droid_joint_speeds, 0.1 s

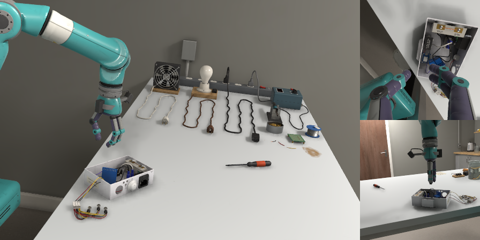R joints 66 14 99 -20 82 24, 212 -313 117, 3 6 -100, -42 -90 -7, 29, tips 0 -22 122, 10 21 123, -10 21 123. Torso joints 525. Camera -838 -581 573, 94 7 -34, 11 -99 11

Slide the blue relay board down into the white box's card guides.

[0.19, 0.12, 0.01, 0.05, -0.12, 1.33, 0.72, 0.000, 0.000, 0.000, 0.000, 0.000, 0.000, 0.000, 0.000, 0.000, 0.000]
